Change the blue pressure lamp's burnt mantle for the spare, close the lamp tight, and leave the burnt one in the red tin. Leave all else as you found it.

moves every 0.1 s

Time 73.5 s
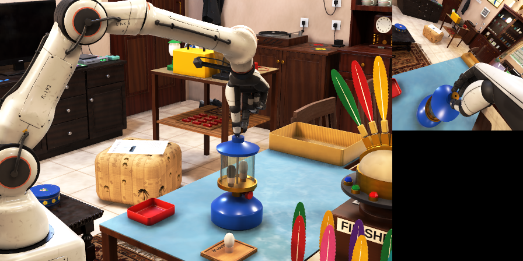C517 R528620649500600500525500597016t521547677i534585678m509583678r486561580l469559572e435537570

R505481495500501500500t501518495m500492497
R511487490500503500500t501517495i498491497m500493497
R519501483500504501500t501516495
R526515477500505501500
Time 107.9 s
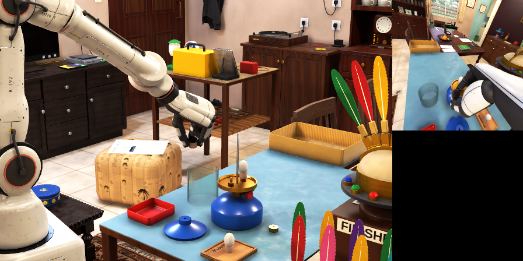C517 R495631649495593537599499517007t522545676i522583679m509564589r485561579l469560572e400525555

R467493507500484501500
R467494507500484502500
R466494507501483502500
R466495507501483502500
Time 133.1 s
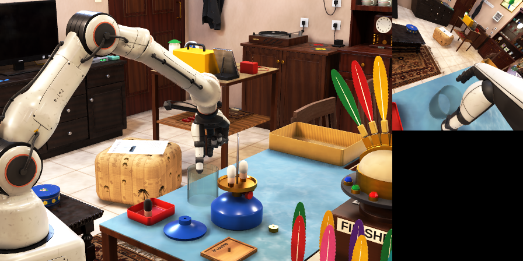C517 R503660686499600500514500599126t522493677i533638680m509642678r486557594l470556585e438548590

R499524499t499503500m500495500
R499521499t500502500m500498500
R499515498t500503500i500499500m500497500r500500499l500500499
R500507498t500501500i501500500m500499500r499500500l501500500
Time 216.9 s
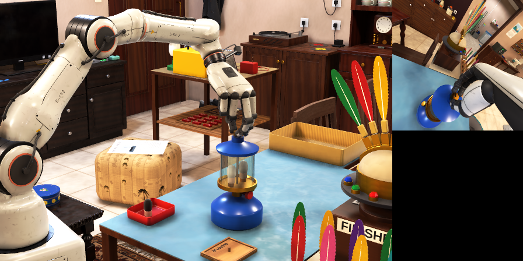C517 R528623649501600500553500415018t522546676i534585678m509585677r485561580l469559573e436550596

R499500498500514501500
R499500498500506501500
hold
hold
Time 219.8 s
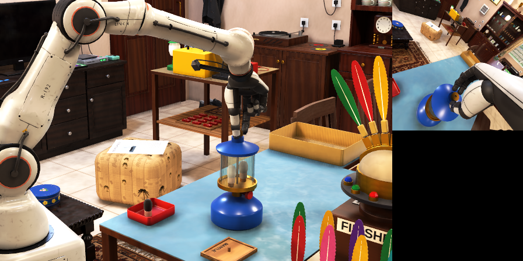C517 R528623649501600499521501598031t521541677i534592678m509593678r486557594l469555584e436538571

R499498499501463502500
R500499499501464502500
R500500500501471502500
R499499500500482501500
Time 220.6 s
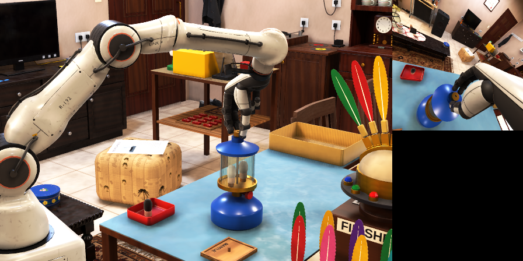C517 R528623649500600501463499593031t521541677i534592678m509593678r486557594l469555584e452552577

Rt500502500i500498500m500497500
Rt500505500i500495500m500494500
Rt500505500i500495500m500494500
R499499500500501500500t500505500i500495500m500494500
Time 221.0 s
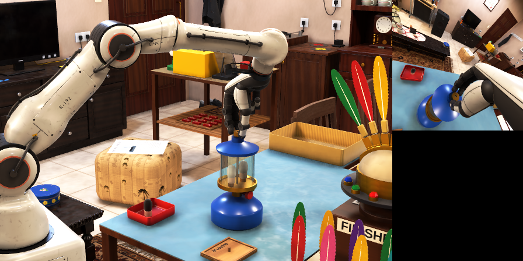C517 R528623649500600500463500593022t521544677i534587678m509587678r486557594l469555584e452552577

R499499500t500499500i500495500m500494500
R499499500500501500500i500495500m500499499
Rt500503500i500499500m500498499
R500499499500505500500t501512498i499497499m500495498r500500499l501500499
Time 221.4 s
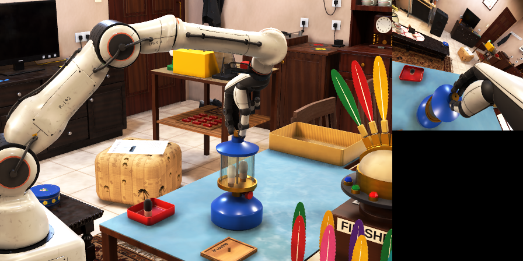C517 R528623650500600500466500594020t521543677i534584678m509585678r486557594l469555584e452551577

R500499499500511500500t501519495i498494498m500491497r500500496l501501496
R499499499500521499500t501520494i498492497m500491496
R499499499500530499500r500500496l501501496
R499499499500535499500t502520494i498491497m499490496r500500496l501501497
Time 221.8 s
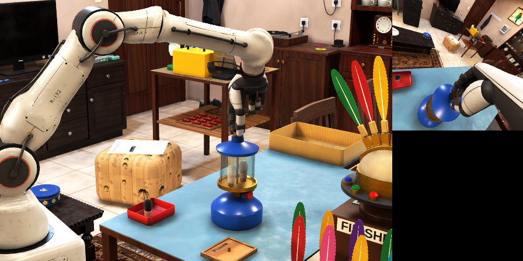C517 R528623649499600500502500600017t520546677i534584678m509585678r486557589l470557579e444543573

R499499499500537499500t504523492i498490496m499488495r500501496l501501497
R499499499500534498500r500501496l500501497
R499498499500530498500r500501496l500501497
R499498499500528499500r500501496l500501497
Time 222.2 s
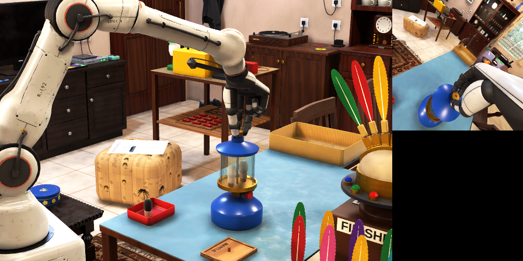C517 R528623649499600500550500587016t520546676i534584678m509584678r486558583l470558575e431535569

R499498499500526499500
R499498500499524498500t504522493r499501497l500501498
R499498499499523499500
R499498499499522499500r499502498
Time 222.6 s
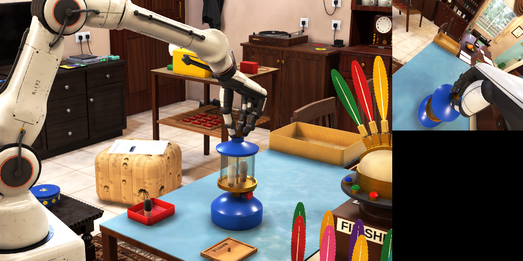C517 R528623649499600501578500563016t521546676i534584678m509584678r486559580l469559573e424532569

R499498500499522499500
R499498499499522499500
R499498499499523499500
R499498500498524500500
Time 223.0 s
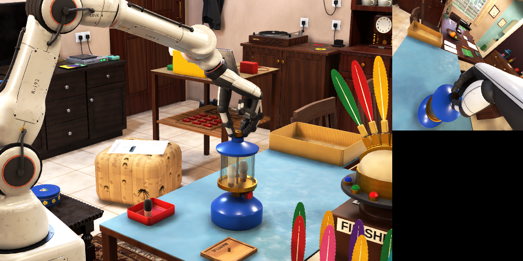C517 R528623649500600501595500532016t520547676i534584678m509584678r485560580l469559573e421531570

R500498499498523500500
R500498499499522499500
R500498499499521499500
R500498499499520500500
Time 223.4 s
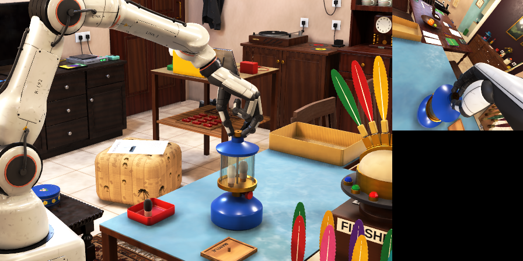C517 R528623649500600501600500500016t519546676i534584677m509584678r485560580l469559573e421533575

R500498499499520500500
R500498499499520500500
R500498499499520500500t506522493i497489496r500501499
R499498499499520500500
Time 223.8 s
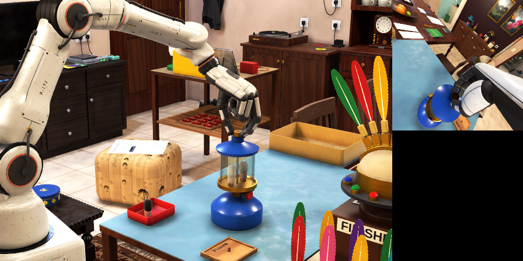C517 R528623649500600501595500470016t520546676i534584678m509584678r486560580l469559573e424536580

R499498499499520500500
R500498499499520501500
R499498499499520501500
R499498499499520500500
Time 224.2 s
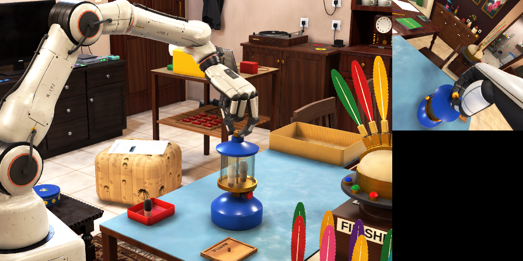C517 R528623649500600501582500442016t520546676i534584678m509584678r486561579l469559572e428541587

R499498498499520500500
R499498498499520501500
R499498498500520501500t505516496i498491498m500492497l500500499
R499498498500520500500
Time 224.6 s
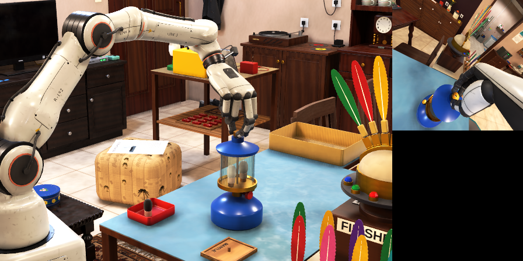C517 R528623649501600501560500420017t521546677i534584678m509584678r486561579l469560572e434548594

R499498499499517500500
R499499499499514501500t505517495i498491497m499491496l501500500
R499499498500509501500t506519494i498490496m499490495
Rt506521494i498489496m499489495
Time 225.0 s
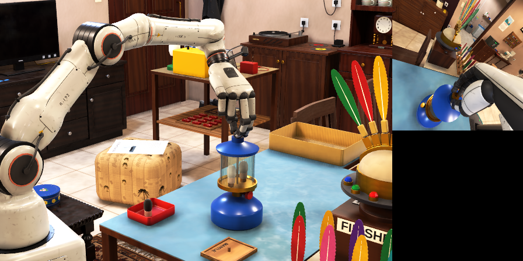C517 R528623649500600500546500411016t520547676i534584678m509584678r486561579l469560572e439555599

Rt506522493i497488496m500489495
hold
hold
R499499498500504500500
R499499498500506500500
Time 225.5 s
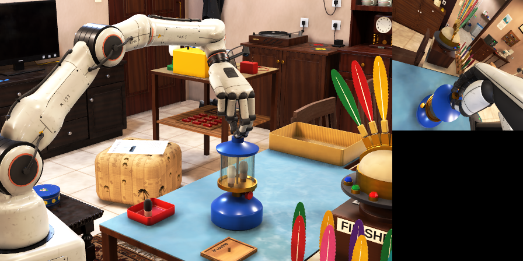C517 R528623649500600500542500409016t520547676i534584678m509584678r486561579l469560572e439556600

R499499499500507500500
R499499499500507500500
R499499498500507500500
R499499498500507501500
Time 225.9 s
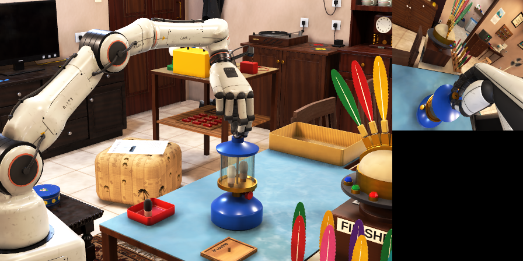C517 R528623649501600500533500406016t520547676i534584678m509584678r486561579l469560572e442559602

R499499498500507501500
R499499498500507500500t508522493i497488495
hold
hold
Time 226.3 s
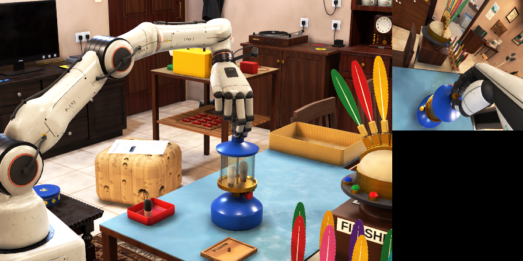C517 R528623649500600500526500404016t520547676i534584678m509584678r486561579l469560572e444563604

hold
Rt504511497i498494498m499494498
R498498498t499500500i500500501m500499500
R498498498500500500500t500499500i500501500m500501500
R499497499500499500500t500499500i500501500m500502500
R499491499500496500500t501499499i500501499m500502499
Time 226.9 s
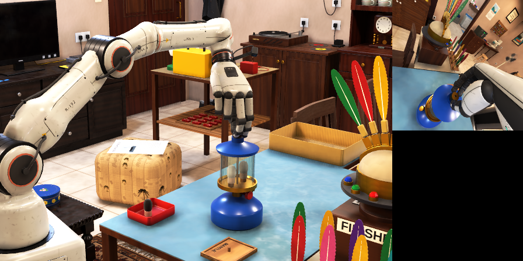C517 R528623649500600500527499404020t519545677i535586678m509586679r486561579l469560572e444563604

R499482498501493500500t501498499i500502499m500503499
R498472498501489500500t501492500i499509499m500509499r500498505l501498505
R497466497500485500500t501488500i499514500m500513500l500498504
R492468493500483500500t501485501i499516501m500516501r500498510l501497508
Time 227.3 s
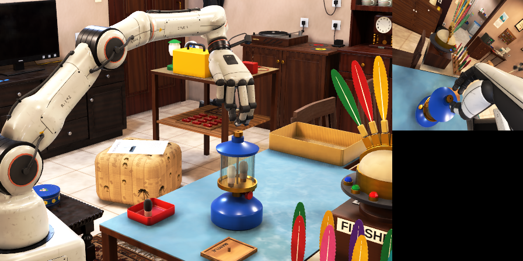C517 R527614649500600500540500408032t520539676i534593677m509593677r486559582l469558575e439556600

R486473488500482500500t501488500i500513500m500513500l501499505
R479480483500483500500i500507500r500500505l501500504
R473486480500483500500t500497500r500500503l500500502
R470490478500483500500r500500503l500500502
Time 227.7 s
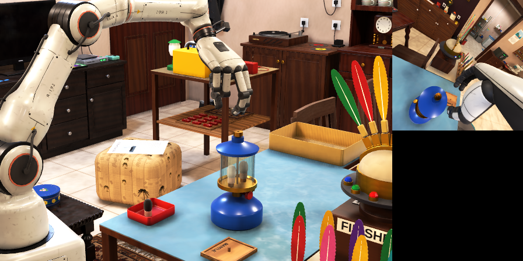C517 R519603642500600500566500424062t521525676i534608678m509608678r486558591l469556581e426539586

R469490476500483500500l500500502
R470492476500484500500r500499502l501500502
R471493478500485500500
R477494483500489500500l501499501
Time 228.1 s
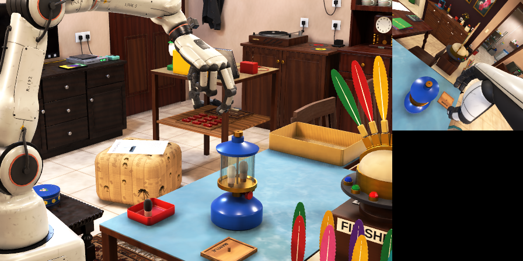C517 R507601634500600500581500441062t521525677i534608678m509608678r486557594l470556584e410528568

R485495488500493501500
R493497494499496501500
R498499497
hold
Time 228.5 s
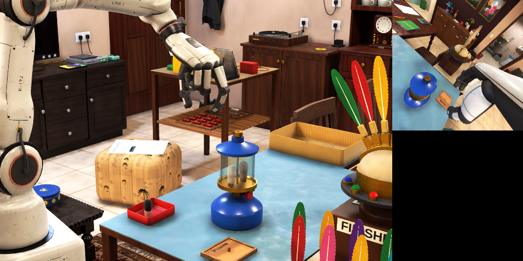C517 R502599630500600500587500450062t521525677i534608678m509608678r486557594l470555584e405526563

hold
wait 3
R500500499
hold
hold
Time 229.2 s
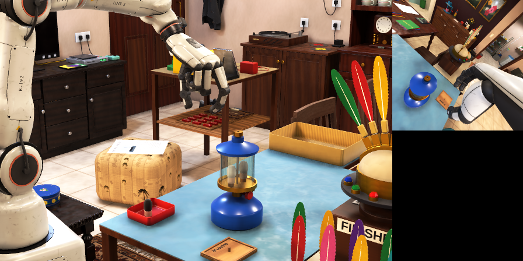C517 R502599630500600499586500450062t521525677i534608678m509608678r486557594l470555584e405527563

R499500499
hold
hold
hold
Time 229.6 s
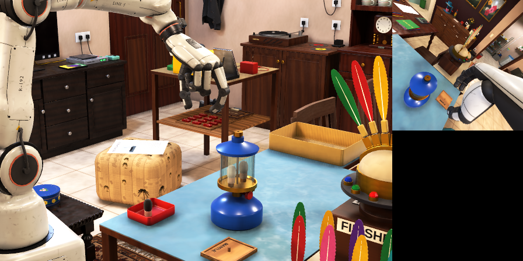C517 R502600630500600499586500450062t521525677i534608678m509608678r486557594l470555584e405526563

R500499499
hold
hold
hold
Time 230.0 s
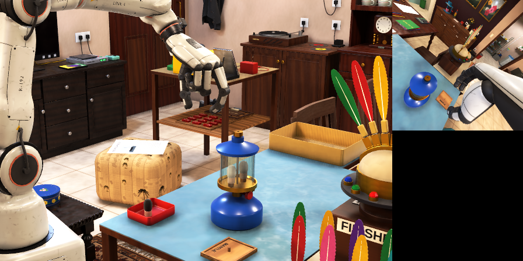C517 R502599630500600499586500450062t521525677i534608678m509608678r486557594l470555584e405527563

done
